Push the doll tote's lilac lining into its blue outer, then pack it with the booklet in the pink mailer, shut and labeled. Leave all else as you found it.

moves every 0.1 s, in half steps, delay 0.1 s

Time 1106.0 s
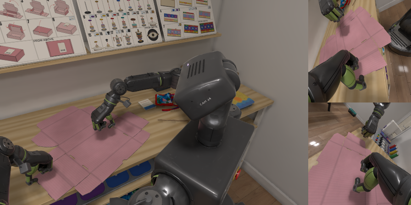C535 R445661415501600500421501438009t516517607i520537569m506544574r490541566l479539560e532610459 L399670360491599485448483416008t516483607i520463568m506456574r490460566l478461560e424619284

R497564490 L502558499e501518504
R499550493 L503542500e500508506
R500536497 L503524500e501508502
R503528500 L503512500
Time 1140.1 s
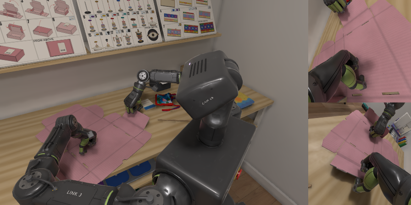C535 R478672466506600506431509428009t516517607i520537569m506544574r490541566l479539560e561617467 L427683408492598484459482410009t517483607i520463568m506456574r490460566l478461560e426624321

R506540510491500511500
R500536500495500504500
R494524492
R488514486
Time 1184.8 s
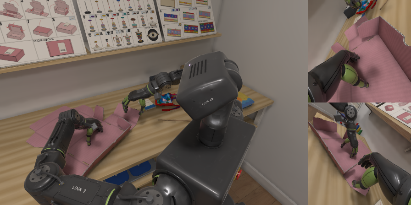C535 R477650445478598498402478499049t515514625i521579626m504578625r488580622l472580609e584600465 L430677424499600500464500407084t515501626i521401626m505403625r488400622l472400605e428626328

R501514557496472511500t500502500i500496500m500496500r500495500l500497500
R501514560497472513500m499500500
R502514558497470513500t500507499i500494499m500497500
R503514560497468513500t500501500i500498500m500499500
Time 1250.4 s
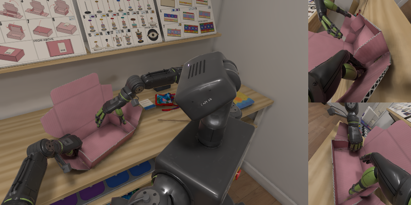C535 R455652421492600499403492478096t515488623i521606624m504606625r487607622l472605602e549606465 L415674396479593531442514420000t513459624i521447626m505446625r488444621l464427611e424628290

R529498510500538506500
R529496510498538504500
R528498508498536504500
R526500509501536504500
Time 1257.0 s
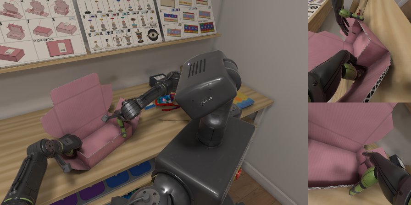C535 R462665429496600508454491588096t514487623i524628612m504640614r485629612l469605602e529613458 L415674396479593531442514420000t513459624i521447626m505446625r488444621l464427611e424628290

Rm502500500
R501500502m502500499
R500502503m501501498
R497506503
R495508504
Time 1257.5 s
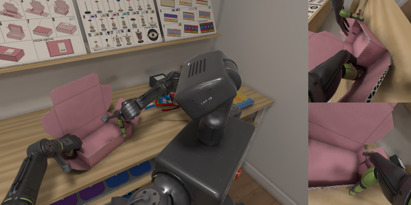C535 R461666430496600508454491588096t515487623i524628612m505641612r485629612l469605602e529614458 L415674396479593531442514420000t513459624i521447626m505446625r488444621l464427611e424628290

R497506503m499498503
R498504501m498497503
Rm498497503
Rm499496503
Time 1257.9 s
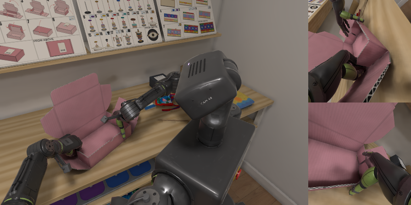C535 R461667430496600508454491588096t515487623i524628612m503640614r485629612l469605602e529614458 L415674396479593531442514420000t513459624i521447626m505446625r488444621l464427611e424628290

Rm501499501
Rm501500500
Rm501501499
hold
R500494500
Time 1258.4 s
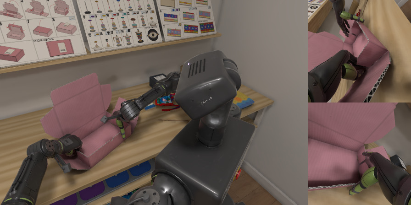C535 R461667430496600508454491588096t515487623i524628612m503639614r485629612l469606602e529614458 L415674396479593531442514420000t513459624i521447626m505446625r488444621l464427611e424628290

R500490500
R502484499
R503480500
R503482500
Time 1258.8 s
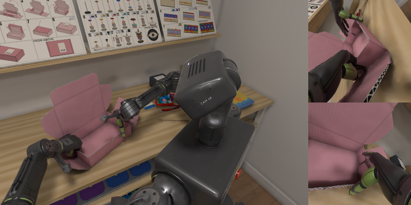C535 R460664430496600508454491588096t515488623i524628612m504639614r485629612l469606601e529613458 L415674396479593531442514420000t513459624i521447626m505446625r488444621l464427611e424628290

R501486502
R500492500
hold
hold
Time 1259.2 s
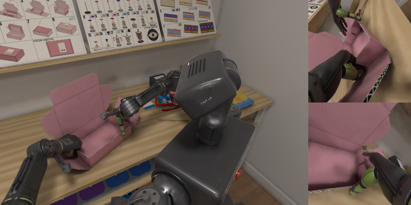C535 R460663430496600508454491588096t515488623i524628612m504639614r485629612l469606601e529612458 L415674396479593531442514420000t513459624i521447626m505446625r488444621l464427611e424628290

Rt499489495r500501499
Rt498484492
Rt498487494
R503498500t499497499
Rt499503502
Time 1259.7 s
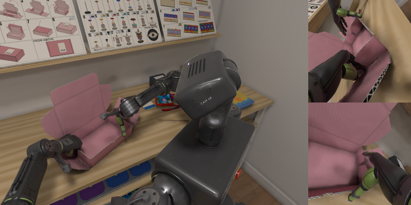C535 R460663430496600508454491588096t513473616i524628612m504639614r485630611l469606601e529612458 L415674396479593531442514420000t513459624i521447626m505446625r488444621l464427611e424628290

Rt499504502
Rt499502501
Rt500502501
Rt500504501
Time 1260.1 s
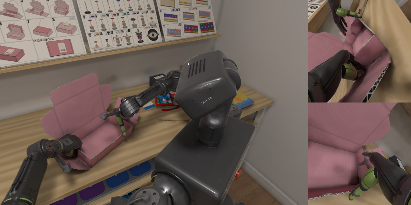C535 R460663430496600508454491588096t512478619i524628612m504639614r485630611l469606601e529612458 L415674396479593531442514420000t513459624i521447626m505446625r488444621l464427611e424628290

hold
Rt499503501
Rt502502501
Rt506497499
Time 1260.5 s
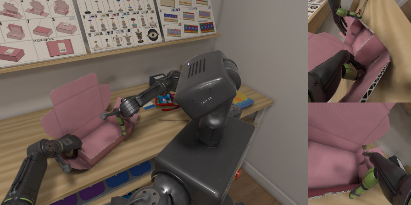C535 R460663430496600508454491588096t512481620i524628612m504639614r485630611l469606601e529612458 L415674396479593531442514420000t513459624i521447626m505446625r488444621l464427611e424628290

Rt507495498
Rt507494497
hold
Rt498497499
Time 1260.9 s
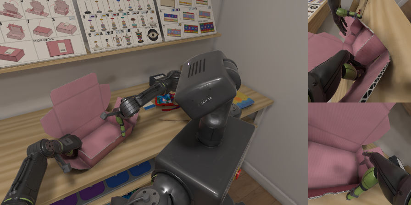C535 R460663430496600508454491588096t520476618i524628612m504639614r485630611l469607601e529612458 L415674396479593531442514420000t513459624i521447626m505446625r488444621l464427611e424628290

Rt497498499l499502498
Rt495498499
Rt494499499
hold
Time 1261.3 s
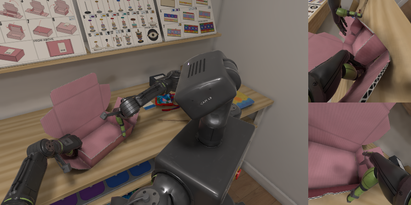C535 R460663430496600508454491588096t515473616i524628612m504639614r485630611l469606601e529612458 L415674396479593531442514420000t513459624i521447626m505446625r488444621l464427611e424628290

Rl500503498
hold
hold
R499500498l499502498
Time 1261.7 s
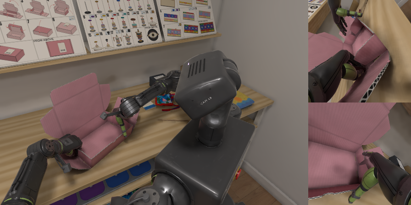C535 R460663430496600508454491588096t512473616i524628612m504639614r485630611l469607600e529612458 L415674396479593531442514420000t513459624i521447626m505446625r488444621l464427611e424628290

R496502498501500502500l499502498
R493504498504502502500t499499500
R489506496505502503500l499502498
R487506497507502505500
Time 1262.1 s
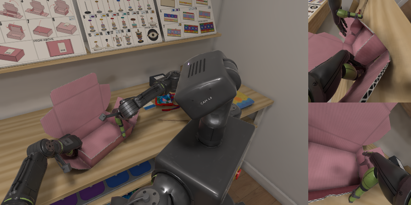C535 R459663430495599510455489588096t511475617i524628612m504639614r485630611l469607601e528613457 L415674396479593531442514420000t513459624i521447626m505446625r488444621l464427611e424628290

R487508497507502505500t498494497e482498491
R490506498l499502498
R494504500504502502500t500493496
Rt502493496
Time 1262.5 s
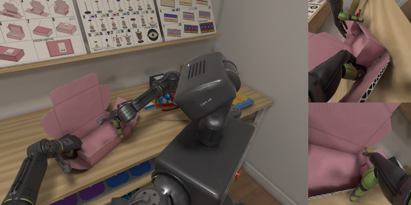C535 R456665430493599513456485588096t509476618i524628612m504639614r485630611l469606601e525613455 L415674396479593531442514420000t513459624i521447626m505446625r488444621l464427611e424628290

Rt502493496
Rt502496497l499503498
Rt500498499
Rt499501501m501507494r499507495
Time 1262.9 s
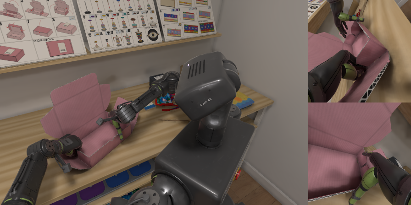C535 R456665430493599514456484589096t511469613i524628612m504639614r485630611l469606601e524613455 L415674396479593531442514420000t513459624i521447626m505446625r488444621l464427611e424628290

Rt498504503
Rt495505502m500506495r499506495l500502498
Rt496501500m500503498r499503497
Rt498495497m500502499
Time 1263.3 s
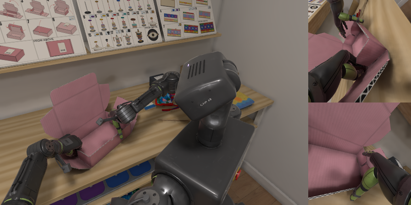C535 R456665430493599514456484588096t508477618i524628612m504647608r484637605l469606601e524613455 L415674396479593531442514420000t513459624i521447626m505446625r488444621l464427611e424628290

Rt500494496m500502498
Rt499494496l499502498
Rt501496497
Rt504500501
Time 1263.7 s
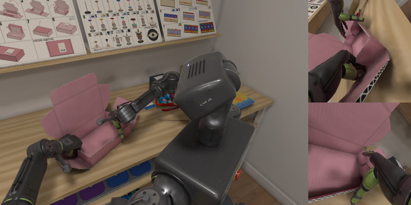C535 R456665430493599515456484589096t506471614i524628612m504649606r484638604l470605602e524613455 L415674396479593531442514420000t513459624i521447626m505446625r488444621l464427611e424628290

Rt505501502
Rt503502502l499502498
Rt498503501
Rt496502500
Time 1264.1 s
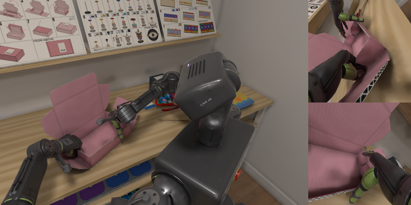C535 R456665430493599514456484588096t510473616i524628612m504649606r484638604l470605602e524613455 L415674396479593531442514420000t513459624i521447626m505446625r488444621l464427611e424628290

Rt499501501
R498500501496500498500t503498500l499503498
R497500503495500497500t503496498
R496498501491500495500t498497498
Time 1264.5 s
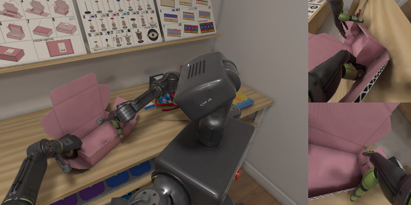C535 R456665430494599512456486589096t509476618i524628612m504649606r484638604l470605602e524613455 L415674396479593531442514420000t513459624i521447626m505446625r488444621l464427611e424628290

R493498501488500495500t497497497
R494498502489500496500t499498498
R498500501493500498500t502497499
Rt505497499
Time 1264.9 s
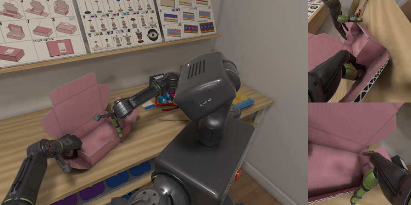C535 R454666430497600505456494589096t507472614i524628612m504649606r484638604l470605602e525613455 L415674396479593531442514420000t513459624i521447626m505446625r488444621l464427611e424628290

R501498502499500498500t503498499
Rt499499499
Rt500499500
Rt501499500
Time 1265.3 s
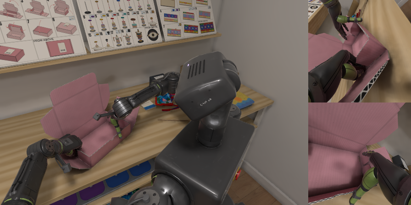C535 R454666430498600504455496589096t509472615i524628612m504649606r484638604l470605602e525614455 L415674396479593531442514420000t513459624i521447626m505446625r488444621l464427611e424628290

R502500499t499499499
R500502500t496499498
R500506500t497499499
R503508500t502499500l499502498
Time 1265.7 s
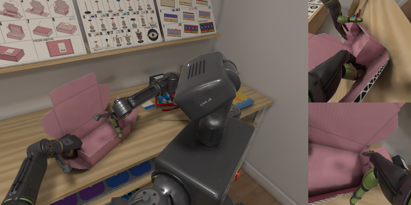C535 R454666430498600504456496589096t507471614i524628612m504649606r484638604l469606602e525614455 L415674396479593531442514420000t513459624i521447626m505446625r488444621l464427611e424628290

R503508500t504499500
R501508502t500502501
Rt498504502m500499501
Rt499504502m499498503
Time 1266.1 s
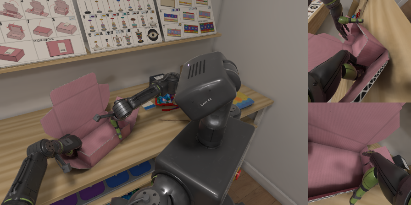C535 R454667430498600504455495589096t507472615i524628612m505650605r483639604l469605602e525615455 L415674396479593531442514420000t513459624i521447626m505446625r488444621l464427611e424628290

hold
Rt500501501m498498503
hold
R503502500m498500500
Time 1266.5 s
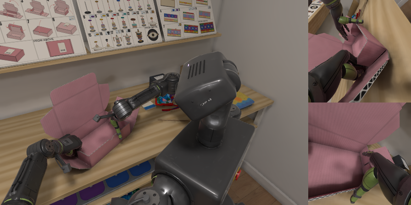C535 R454667430498600504455495589096t507476617i524628612m505650607r483639604l469605602e525615455 L415674395479593531442514420000t513459624i521447626m505446625r488444621l464427611e424628290

hold
R500504500
R499506498
hold
R502506499
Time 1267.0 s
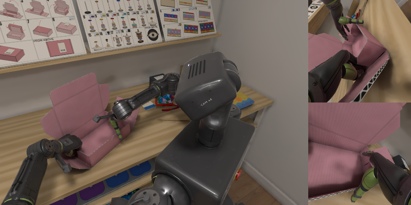C535 R454668429498600504455495589096t505476617i524628612m503651605r483639603l469605602e524615455 L415674396479593531442514420000t513459624i521447626m505446625r488444621l464427611e424628290

hold
hold
R500504500t502500501m502502498r501499501
Rm502502497r501498502
Rm502502497r502497503
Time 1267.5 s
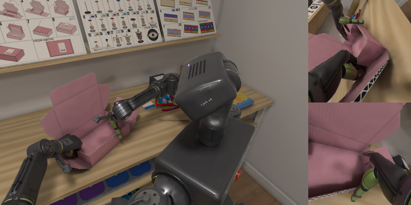C535 R454668429498600504455495589096t506479618i524628612m505652604r483639603l469605602e524615455 L415674396479593531442514420000t513459624i521447626m505446625r488445621l464427611e424628290

Rm500501498
Rm499498503 L502502499
R502502499m499497503r501499501 L502500499
L502498499
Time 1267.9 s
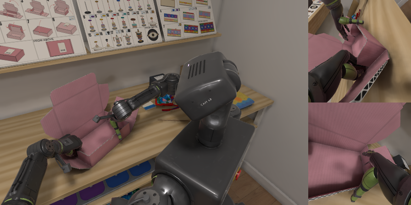C535 R454668429498600504456495589096t506477617i524628612m505652604r484638604l469605602e524615455 L415674396479593531442514420000t513459624i521447626m505446625r488445621l464427611e424628290

L502496499
L502494499
L502494499
L503494500
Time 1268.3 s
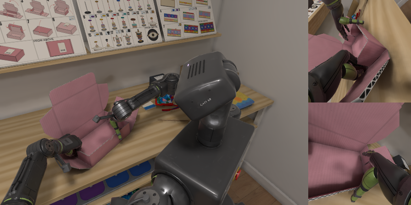C535 R454668429498600505455495589096t506476617i524628612m505651604r484639603l469605602e524615455 L415674395479593531442513420000t513459624i521447626m505446625r488444621l464427611e424628290

hold
Rm499497503r499499501
Rm498496504r498499501 Li499508497l501495500
Rm497497504r497499500
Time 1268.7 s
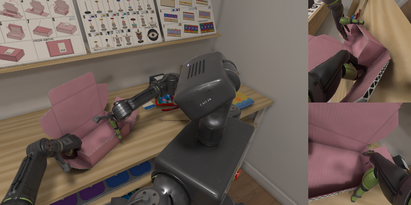C535 R454668429498600505455495589096t506476617i524628612m505651604r484640603l469605602e524615455 L415674395479593531442513420000t513459624i521447626m505446625r488444621l464427611e424628290

Rm496497504r497499500 Ll501495500
Rm497496504r498499501 Ll502497500
Rm499495505r501497503
hold
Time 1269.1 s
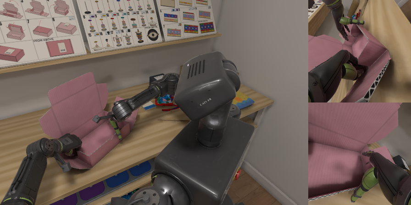C535 R454668429498600505455495589096t506476617i524628612m503652604r481639603l469606602e524615455 L415674395479593531442514420000t513459624i520446626m505446625r488444621l467420611e424628290

hold
R502502499496502498500
R502500499492500496500
R503496500488500495500
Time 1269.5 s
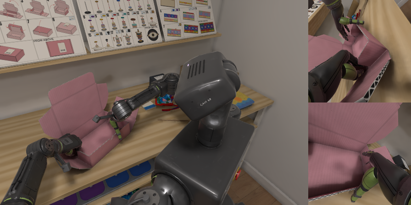C535 R454668429498600504455495589096t506476617i524628612m503651604r482638604l469606601e524615455 L415674395479593531442514420000t513459624i520446626m505446625r488444621l467420611e424628290

R503496500488502495500m502499501r502500500
R504498499491500495500m504499501r504500500
Rm505499501r505500500
Rr504499502
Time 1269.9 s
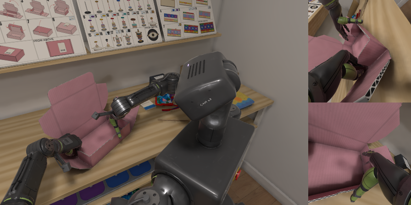C535 R454666429501600499455501589096t507476617i524628612m505653603r484639603l469606601e525614455 L415673395479593531442514420000t513459624i520446626m505446625r488444621l467420611e424628290

Rm502497503r502498503
R500502500496500498500m500496504r499496504
hold
hold
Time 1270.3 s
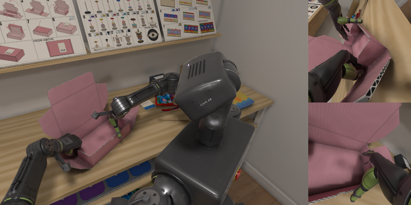C535 R454666429501600499456501590096t507476617i524628612m506652603r485639605l469606601e525614455 L415673395479593531442514420000t513459624i520446626m505446625r488444621l467420611e424628290

Rm498497503r498502498l500502498 Lt502492497i500504499m500503499r500501500
Rm496495505r497502497 Lt499500500i500501500m500501500r500501500
Rm495494506r497502497 Lt500502500i500498500m500498500r500498500l500498500
Rr498502497 L500498500t500504500i500496500m500496500r500495500l499496500
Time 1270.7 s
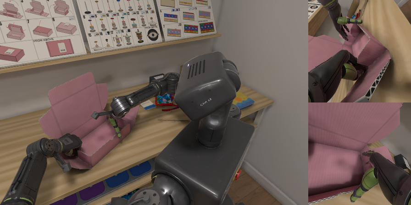C535 R454666429501600499455501590096t507476617i524628612m503652603r482640602l470605602e525614455 L415673395480593530442514420001t513461624i520445626m505445625r488444622l467420611e424628290

Rm498493507r501500500l499502499 Lt501509500i500489499m500490500r500490500l500490498
Rm500493507r502498502 Lt501510500r500493500l503492498
Rm501493507 Li501494499m500495500l504495498
Rm503493507l499502498 Lt502505501m499499500l504500500
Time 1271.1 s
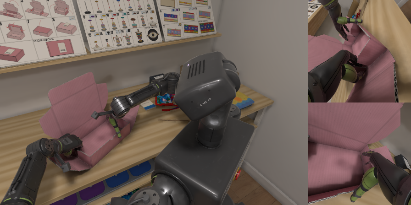C535 R454666429501600499455501589096t507476617i524628612m503652604r483639603l469607601e525614455 L415673395480593531442514420018t514469623i520435625m505436625r488435621l469411609e424628290

R504504499m504493507l499502498 Lt502504501l503503500
Lt502504501l501504500
Ll500506500
Rm498497503r500500501l500503498 Lt501503501l500508500
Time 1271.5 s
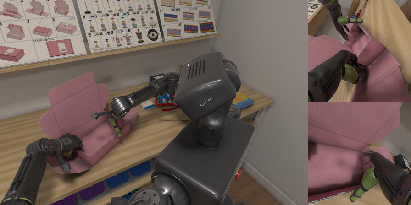C535 R454666429501600499456501590096t507476617i524628612m506652604r483639603l469606601e525614455 L415673395479593531442514420020t515471624i521435625m504436625r488435621l472415610e424628290

Rm497496503 Ll500507500
Rm496496504 Ll500508500
Rm496493507r501500500l499502498 Ll501510500
Rm497494506r502501498l499502498 Ll501509500
